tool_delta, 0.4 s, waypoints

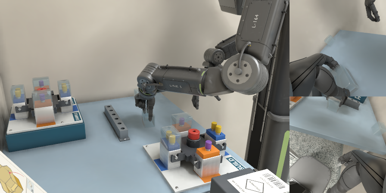R 272 450 1083, 38 90 -22, -92 39 0, 81, tips 13 -10 103, 18 89 104, 3 90 105, -11 90 102, -24 88 86. L 12 426 917, 0 100 0, 20 0 -98, 53, tips 13 -6 105, 20 -71 105, 5 -71 105, -8 -34 53, -18 -33 48. Base. Camera 1287, 0 36 93, 100 0 0

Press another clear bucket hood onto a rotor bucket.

R501500500499500500500t500500500 L511517444500499500485t501477497i499511499m499513497r500500498l500500497 B500500500
